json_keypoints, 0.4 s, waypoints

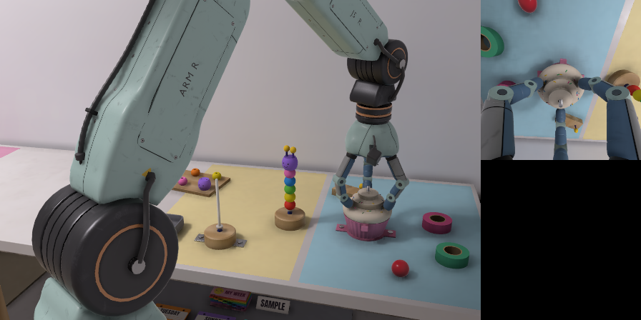R 458 -142 75, 1 1 -100, 20 98 1, 63, tips 0 -40 147, 34 20 146, -34 19 147. Base. Camera -338 -360 475, 79 49 -37, 51 -86 -4
{"arm": {"points": [456.6, -142.2, 194.6, 449.7, -182.2, 74.3, 466.1, -100.8, 74.9], "thumb": [0.0, -40.2, 146.6], "index": [33.9, 19.9, 146.4], "middle": [-34.1, 19.2, 146.6]}, "base": [0.0, 0.0, 0.000]}

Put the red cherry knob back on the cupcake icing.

{"arm": {"points": [456.5, -142.1, 204.7, 448.3, -183.4, 84.3, 467.5, -99.6, 85.0], "thumb": [0.0, -40.8, 146.6], "index": [35.8, 20.9, 146.4], "middle": [-35.2, 20.6, 146.6]}}
